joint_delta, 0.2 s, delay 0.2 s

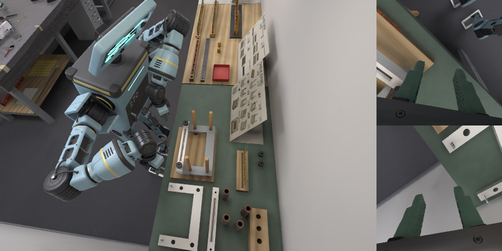R joints 134 71 -107 123 -81 102 -29, 359 -372 252, -3 -17 -99, 98 -18 0, 42. L joints 142 -5 -112 114 -60 56 -33, 269 -64 193, 1 1 -100, -70 71 0, 42. Torso joints 488. Base. Camera 678 -568 1084, -25 46 -85, 94 34 -9

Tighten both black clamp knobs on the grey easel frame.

R455453500449524429803500 L560472465506563440788500 T499 B500500500
